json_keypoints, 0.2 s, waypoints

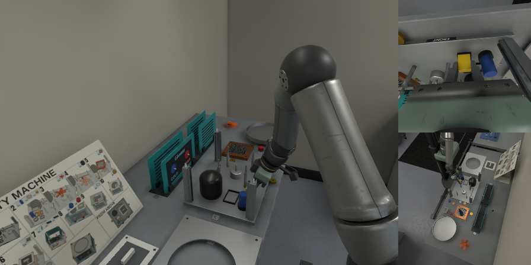R 363 -354 64, 41 1 -91, -2 100 0, 29. Base. Camera 190 388 671, 41 -80 -44, -90 -43 -5
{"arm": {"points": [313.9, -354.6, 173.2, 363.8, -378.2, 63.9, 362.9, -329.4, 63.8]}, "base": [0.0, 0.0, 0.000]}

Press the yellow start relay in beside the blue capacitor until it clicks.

{"arm": {"points": [314.1, -354.6, 164.8, 363.5, -363.9, 55.3, 363.1, -343.7, 55.3]}, "base": [0.0, -0.2, 0.000]}
